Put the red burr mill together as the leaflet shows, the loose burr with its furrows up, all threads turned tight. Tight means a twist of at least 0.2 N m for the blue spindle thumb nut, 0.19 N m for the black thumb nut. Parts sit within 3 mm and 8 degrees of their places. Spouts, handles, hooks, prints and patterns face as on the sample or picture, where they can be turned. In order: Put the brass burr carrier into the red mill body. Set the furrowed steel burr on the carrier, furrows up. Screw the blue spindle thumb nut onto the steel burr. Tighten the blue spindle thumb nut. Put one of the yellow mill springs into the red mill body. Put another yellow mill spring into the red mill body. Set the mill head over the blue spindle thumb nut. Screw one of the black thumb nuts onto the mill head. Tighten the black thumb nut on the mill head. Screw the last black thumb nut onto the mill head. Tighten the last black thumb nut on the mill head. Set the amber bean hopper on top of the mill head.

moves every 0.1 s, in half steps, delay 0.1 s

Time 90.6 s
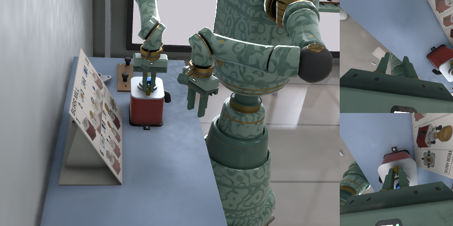C533 R498693581500600501400500492013e495621651 L534677528500600500439500580037e599615495

R500500500500500500512
hold
hold
hold
R502496501
R502484501
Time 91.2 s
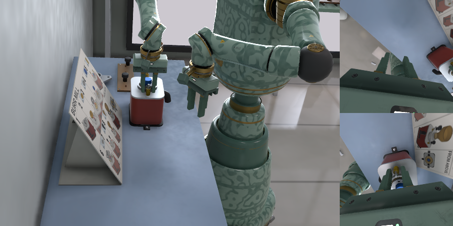C533 R498693581500600501400500492025e495621651 L534677528500600500439500580037e599615495

R502470501
R502454501
R498446508
R479454527500502500500
R458472549498506499540
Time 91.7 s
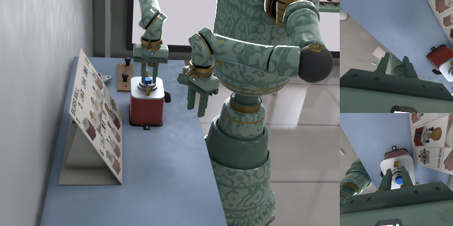C533 R497683583500600500400500492025e492614654 L534677528500600500439500580037e599615495

R441492569498508499540
R432506580500508500526
R430518584500510500500
R432526580500510500500
R433538579500508500500
